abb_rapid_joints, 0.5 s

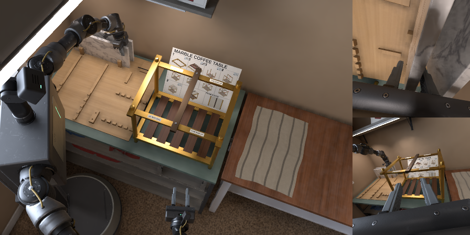R joints 92 62 -121 90 18 49 -97, 580 -279 483, 22 97 -14, 97 -23 -1, 40. L joints 66 62 -120 36 -36 36 55, 431 739 156, 15 -8 -99, 51 86 0, 35. Torso joints 923. Base. Camera 413 -685 1849, 13 47 -87, 98 -17 5
T_ROB_R: MoveAbsJ [91.7,62.1,-120.6,90.1,18.0,48.6,-97.4], vmax, fine, tool0;
T_ROB_R: g_MoveTo 39.7;
T_ROB_L: MoveAbsJ [66.0,61.7,-119.6,36.1,-36.1,36.1,54.9], vmax, fine, tool0;
T_ROB_L: g_MoveTo 35.0;
Set_torso [923.0];
Set_base [0.0,0.0,0.0];

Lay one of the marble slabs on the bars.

T_ROB_L: MoveAbsJ [66.1,61.7,-119.7,36.0,-36.2,36.2,54.8], vmax, fine, tool0;
T_ROB_L: g_MoveTo 0.0;
